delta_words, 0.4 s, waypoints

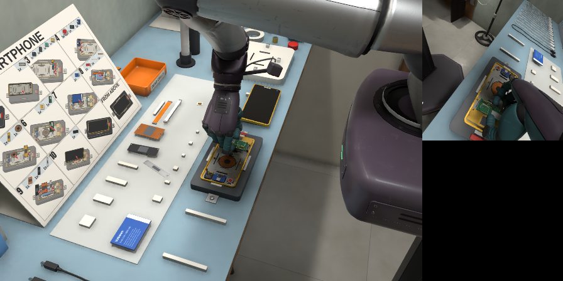R 57 655 722, 18 97 15, -33 20 -92, 10, tips 18 29 107, 18 63 108, 7 44 65, -10 42 58, -22 41 52. Camera 674, 0 66 75, 100 -1 0

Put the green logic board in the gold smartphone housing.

R left 1 down 3 near 1 tipaway 0 close 10t501504498i501495498m500500500r500500500l500500501
